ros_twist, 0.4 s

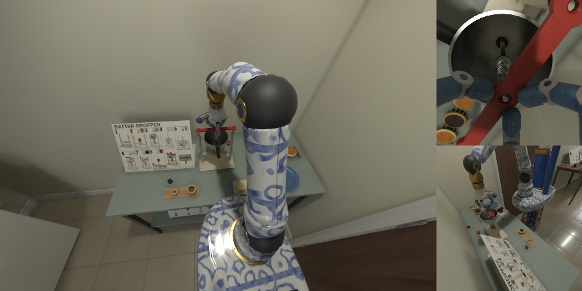R 525 36 291, 8 -1 -100, 99 -7 8, 22, tips 0 -24 133, 13 11 131, -13 10 131. Base. Camera 14 135 806, 61 -13 -78, -21 -98 0

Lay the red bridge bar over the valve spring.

twist: {linear: {x: -0.001, y: -0.001, z: -0.022}, angular: {x: 0.00, y: 0.00, z: 0.00}}
gripper: {position: 0.007}
thumb: {thumb_x: 0.000, thumb_y: 0.000, thumb_z: 0.000}
index: {index_x: 0.000, index_y: 0.000, index_z: 0.000}
middle: {middle_x: 0.000, middle_y: 0.000, middle_z: 0.000}
cmd_vel: {linear: {x: 0.000, y: 0.000}, angular: {z: 0.000}}
